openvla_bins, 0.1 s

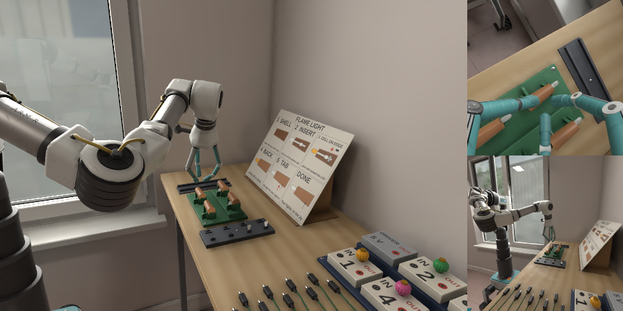R -107 70 995, -13 77 62, 64 -41 65, 17, tips 0 -15 200, 13 7 199, -13 8 200. Base. Camera 492, 0 -95 -33

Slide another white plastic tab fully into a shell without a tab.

131 140 123 128 128 128 25 128 128 128 128 128 128 128 128 128 128 128 128
